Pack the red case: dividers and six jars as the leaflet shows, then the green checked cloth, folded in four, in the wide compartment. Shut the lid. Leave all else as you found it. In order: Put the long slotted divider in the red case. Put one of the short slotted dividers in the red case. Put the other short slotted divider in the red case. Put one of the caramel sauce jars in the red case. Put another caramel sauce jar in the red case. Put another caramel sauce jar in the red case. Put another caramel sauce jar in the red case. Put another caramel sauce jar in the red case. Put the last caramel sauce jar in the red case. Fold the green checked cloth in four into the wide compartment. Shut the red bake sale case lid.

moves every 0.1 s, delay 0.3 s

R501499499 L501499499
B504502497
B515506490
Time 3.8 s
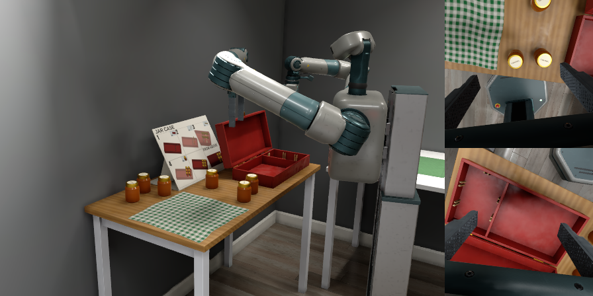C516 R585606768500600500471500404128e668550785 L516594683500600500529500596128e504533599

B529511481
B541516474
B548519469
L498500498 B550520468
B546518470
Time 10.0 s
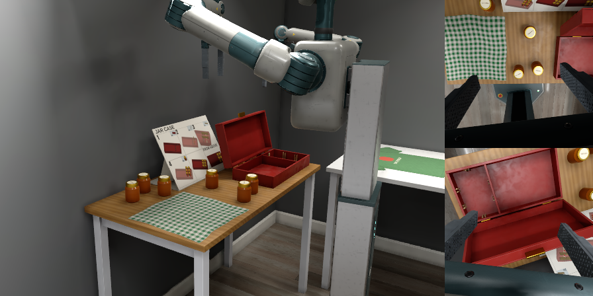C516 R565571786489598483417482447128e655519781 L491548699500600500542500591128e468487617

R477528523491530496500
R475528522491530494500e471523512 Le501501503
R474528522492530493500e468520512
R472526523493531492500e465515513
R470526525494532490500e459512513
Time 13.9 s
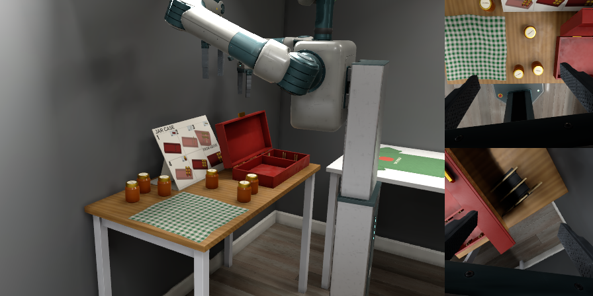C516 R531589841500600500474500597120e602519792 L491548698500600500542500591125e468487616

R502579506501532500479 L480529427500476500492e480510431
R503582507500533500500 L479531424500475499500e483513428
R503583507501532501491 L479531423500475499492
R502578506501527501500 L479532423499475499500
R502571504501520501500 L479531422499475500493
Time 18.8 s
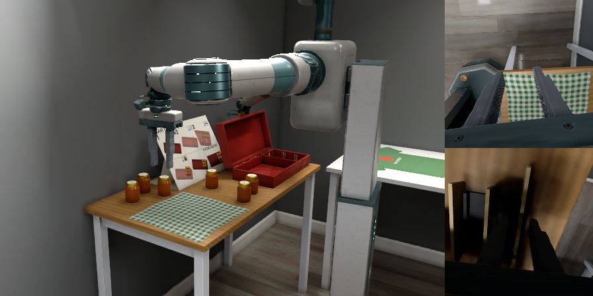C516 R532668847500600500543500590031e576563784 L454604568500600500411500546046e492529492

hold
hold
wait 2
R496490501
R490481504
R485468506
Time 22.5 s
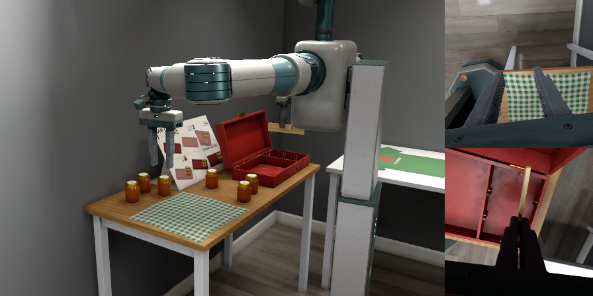C516 R583626810501600501545498589004e659539780 L454604568500600500411500546046e492529492

R501535496
R501521498500501501500
hold
hold
hold
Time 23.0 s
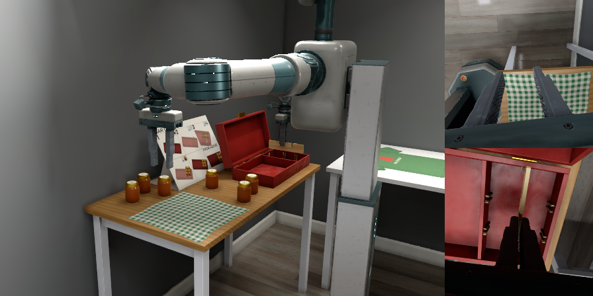C516 R583651805501600500554500584004e652538784 L454604568500600500411500546046e492529492

hold
R500499499502500502500
R500498499503500504500e508499497
R500498499504500506500
R500498499504500506500
R501502499503500505500
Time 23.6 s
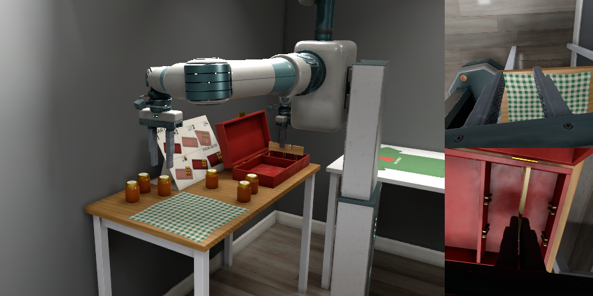C516 R583652805499600500554500584004e651537784 L454604568500600500411500546046e492529492

R500506500
R501508500
R501507499
R503505498500500499500
R504503497
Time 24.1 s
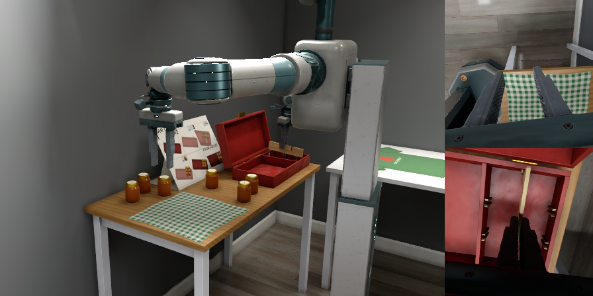C516 R583653805493600505554500584004e655537782 L454604568500600500411500546046e492528492

R503503498498500497500
R501504498497500496500
R500506499496500495500
R500508499497500495500
R500511500498500496500
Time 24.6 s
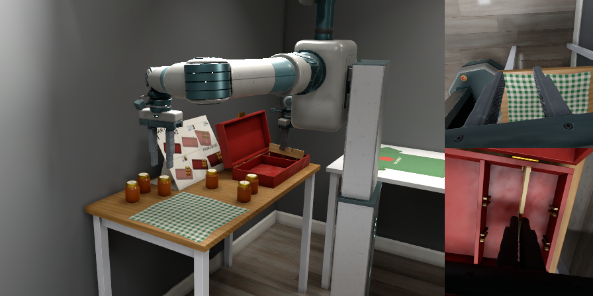C516 R584656805494600504554500584004e654537783 L454604568500600500411500546046e492528492

R500515500e481503507
R500518500e483505506
R500520500e484507504 Le499498499
R500517500e487506504
R500514500e489506503
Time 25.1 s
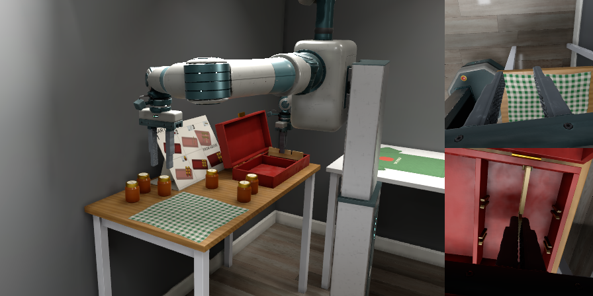C516 R584660805500600500554500584004e646537786 L454604568500600500411500546046e492528492

R500511499
R500508499
R501505499
hold
hold
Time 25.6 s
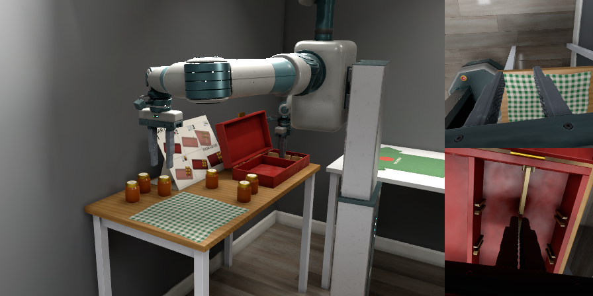C516 R583667805500600500554500584004e641540788 L454604568500600500411500546046e492528492

hold
R501501499500500500518
hold
hold
R500500500
R500497500
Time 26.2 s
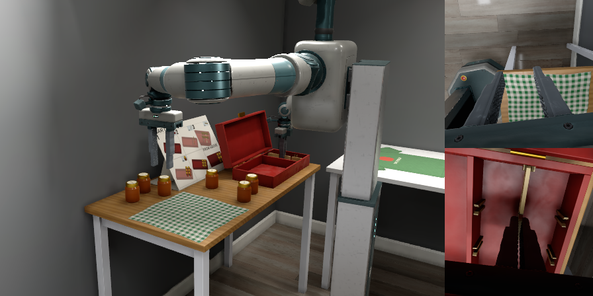C516 R583668805500600500554500584004e641540788 L454604568500600500411500546046e492528492

R501489499
R501478500
R502466503
R504458508500500500503
R510452521500499500500
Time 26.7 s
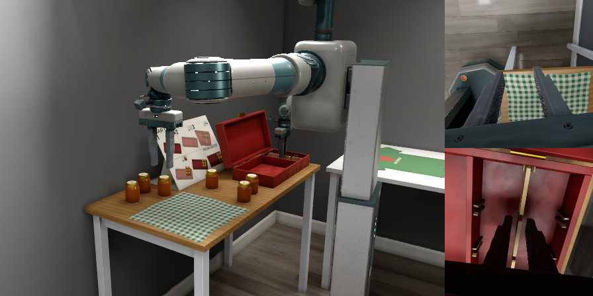C516 R583668805500600500554500584022e641540788 L454604568500600500411500546046e492528492

R515450535
R520448546500498500500
R522447552500498500504
R521447556
R516448558500498500503
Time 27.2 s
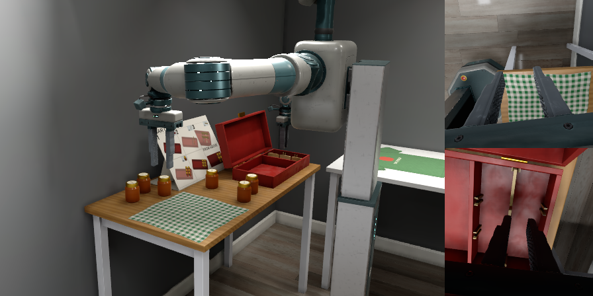C516 R586651811500600500554500584025e651536784 L454604568500600500411500546046e492528492

R503452561
R487458562500498499500
R468469560500498499500
R452479556500497499504
R441489551e410502524
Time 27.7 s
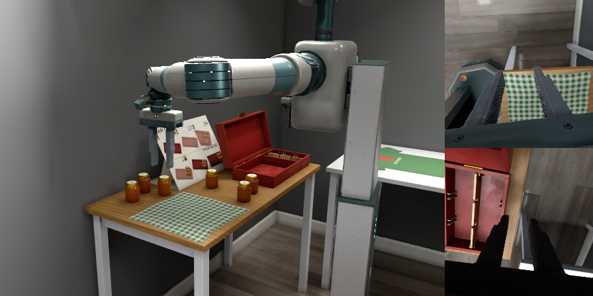C516 R592632832499600500552500586032e654535783 L454604568500600500411500546046e492528492

R436495545501498500503e403504519
R438500536502498500500
R443502528
R446505520502498499503
R443513506502498499500
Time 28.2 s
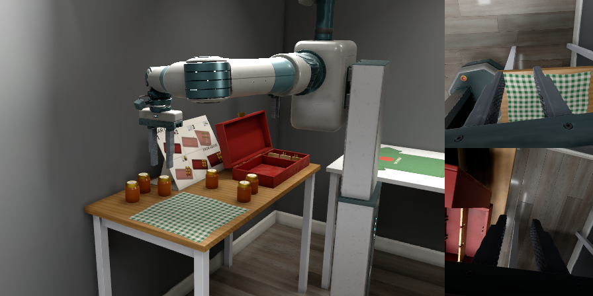C516 R574622858500600498549502587039e624535792 L454604568500600500411500546046e492528492

R438521491502498499500
R442529473502498499500
R450531461501498500505
R458533451501498500500
R462534445501498501500
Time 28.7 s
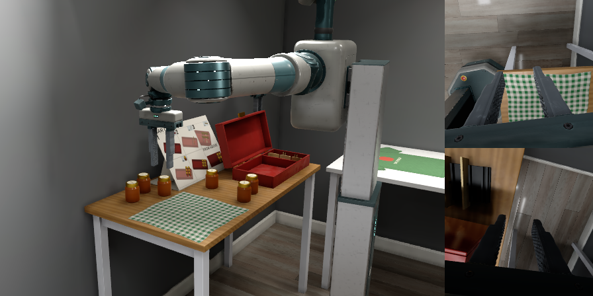C516 R550625864500600499546501589042e590541791 L454604568500600500411500546046e492528492

R465534445500498501500
R468533449e494508499
R476530462e488509498
R486528477
R496520490
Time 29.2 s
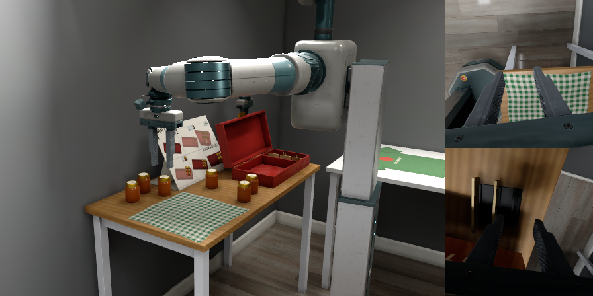C516 R532639846501600501544499590047e591544791 L454604568500600500411500546046e492528492

hold
hold
hold
R500499499
hold
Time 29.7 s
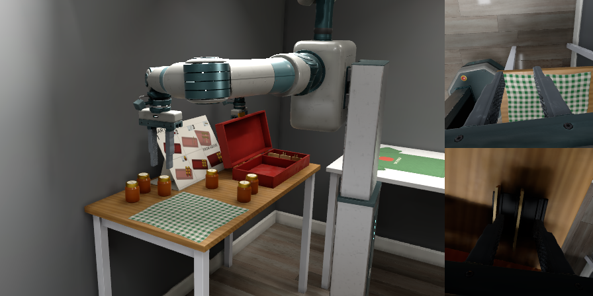C516 R525650836500600500543500590047e589547790 L454604568500600500411500546046e492528492

R500501499500499500494
R501508500
R501517500500500500491
R501526500501500500500
R501530500
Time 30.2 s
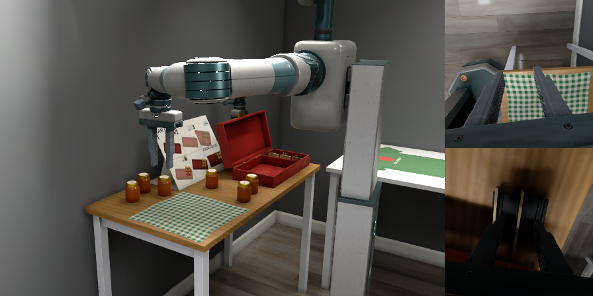C516 R525650836500600500543500590041e588547790 L454604568500600500411500546046e492528492

R500530500
R500528499
R501524500500500500500
R500519499500500500497
R501511500
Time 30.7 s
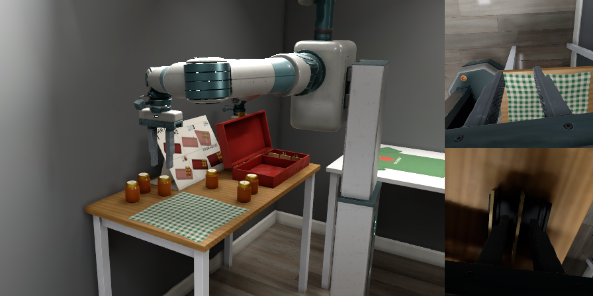C516 R525660836500600500543500590032e584554788 L454604568500600500411500546046e492528492

hold
hold
hold
R501499499500500500471
hold
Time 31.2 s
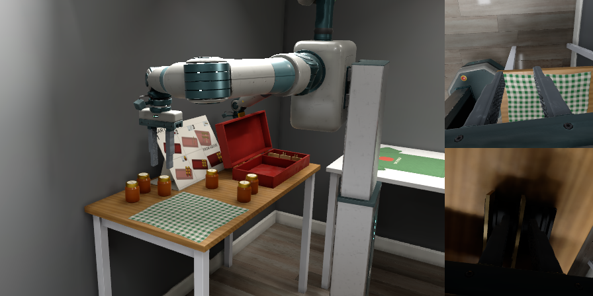C516 R525668836501600500543500590029e581559786 L454604568500600500411500546046e492528492

R501499499
hold
hold
hold
R499489500
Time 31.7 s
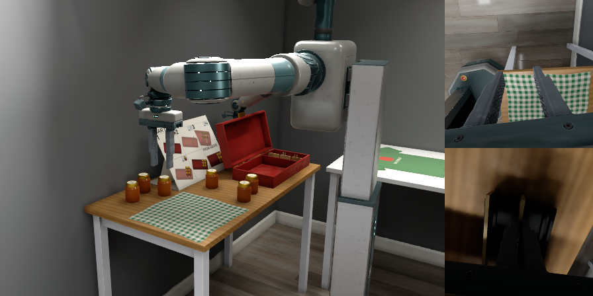C516 R525668836500600500543500590004e580559786 L454604568500600500411500546046e492528492

R497478501
R496464503
R498456505500499500500
R502452515500495501500
R509453526500490502500
R521455537500483503500
R532458543500476503500
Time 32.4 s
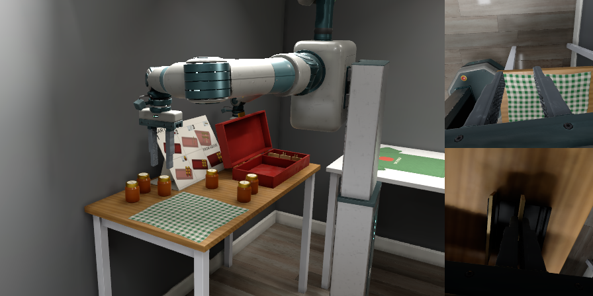C516 R524659837500600500542500591004e583554788 L454604568500600500411500546046e492528492

R544462540501468502500
R552466532502463500500
R557471523502460498500
R559474517502459498500
R561479510502458497500
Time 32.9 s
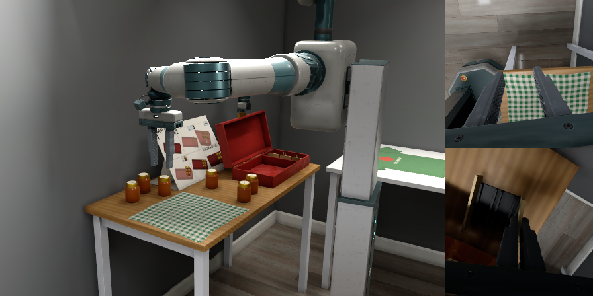C516 R532641852497600500518501598004e588547790 L454604568500600500411500546046e492528492

R564483504501458497500
R566490494501460498500
R568499483500462498500
R565507469499467499500
R558514456498471499500
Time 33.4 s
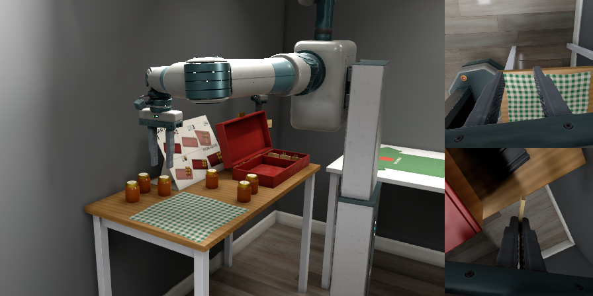C516 R556631859499600502460498592004e608541793 L454604568500600500411500546046e492528492

R544517443498478500500
R529518434498484500500
R512518428499490500500
R498518425499493500500
R487518425
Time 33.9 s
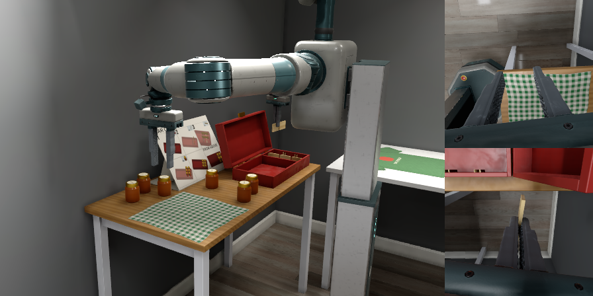C516 R581634847500600502423499564004e638537789 L454604568500600500411500546046e492528492

R481518427498498500500
R479519434
R482521444498499501500
R488524462
R494524479
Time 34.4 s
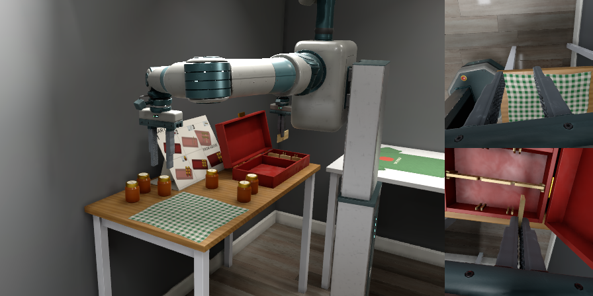C516 R582642818500600502417499555004e650535785 L454604568500600500411500546046e492528492

R498517492500500500500
R500509498
hold
hold
hold
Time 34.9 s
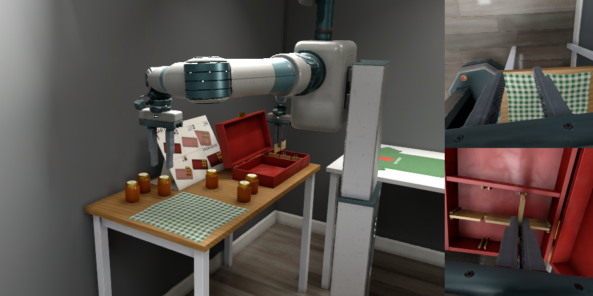C516 R577650803500600500416500554004e646537786 L454604568500600500411500546046e492528492

R501499499497500502500
R500499500494500504500
R500499500493500505500
R500500501493500505500
R500504500
